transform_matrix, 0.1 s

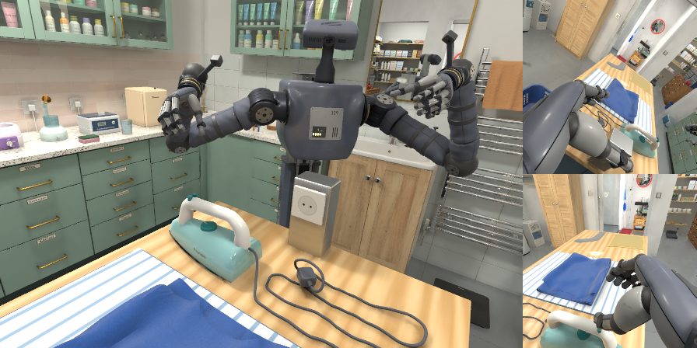R 394 -456 301, 59 30 -75, 67 -70 25, 54, tips 15 15 125, 21 83 125, 4 84 125, -12 86 122, -27 88 110. L 452 56 403, -11 -92 -37, -99 11 3, 96, tips 15 12 123, 21 -106 124, 4 -106 125, -13 -107 122, -28 -104 102. Camera 1126 -423 468, -92 18 -36, 17 98 6
right matrix: 0.452 0.669 0.590 0.394 0.646 -0.701 0.300 -0.456 0.615 0.245 -0.750 0.301; gripper: 0.054; thumb: 0.015 0.015 0.125; index: 0.021 0.083 0.125; middle: 0.004 0.084 0.125; ring: -0.012 0.086 0.122; little: -0.027 0.088 0.110
left matrix: -0.017 -0.993 -0.115 0.452 -0.373 0.113 -0.921 0.056 0.928 0.027 -0.372 0.403; gripper: 0.096; thumb: 0.015 0.012 0.123; index: 0.021 -0.106 0.124; middle: 0.004 -0.106 0.125; ring: -0.013 -0.107 0.122; little: -0.028 -0.104 0.102

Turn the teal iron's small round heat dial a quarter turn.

right matrix: 0.464 0.719 0.518 0.408 0.741 -0.635 0.218 -0.445 0.486 0.283 -0.827 0.276; gripper: 0.062; thumb: 0.015 0.008 0.125; index: 0.021 0.086 0.125; middle: 0.004 0.085 0.125
